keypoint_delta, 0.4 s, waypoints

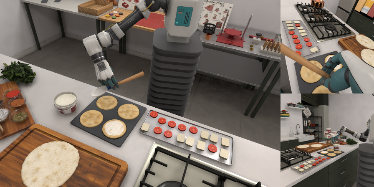R -91 600 773, 34 93 12, 29 2 -96, 11, tips 16 32 124, 25 58 126, 7 59 125, -10 43 56, -22 42 51. Base. Camera 758, 4 64 77, 100 -6 0

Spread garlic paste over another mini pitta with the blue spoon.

R610500500503500489497500511t504524491i497486495m499489495r500500500l501499500 B500500500
